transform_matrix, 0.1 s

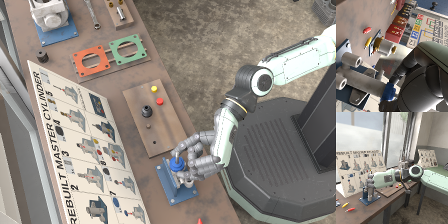R 568 182 125, 93 -5 -38, 5 100 -1, 19, tips 20 29 149, 20 84 149, 8 52 88, -13 49 79. Camera 683 504 985, -13 -47 -87, -96 27 -1
matrix: -0.375 0.048 0.926 0.568 0.012 0.999 -0.047 0.182 -0.927 -0.007 -0.375 0.125; gripper: 0.019; thumb: 0.020 0.029 0.149; index: 0.020 0.084 0.149; middle: 0.008 0.052 0.088; ring: -0.013 0.049 0.079

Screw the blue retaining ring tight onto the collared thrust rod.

matrix: -0.381 -0.083 0.921 0.569 -0.038 0.997 0.074 0.181 -0.924 -0.007 -0.383 0.125; gripper: 0.020; thumb: 0.019 0.026 0.149; index: 0.019 0.086 0.149; middle: 0.008 0.052 0.089; ring: -0.013 0.049 0.080
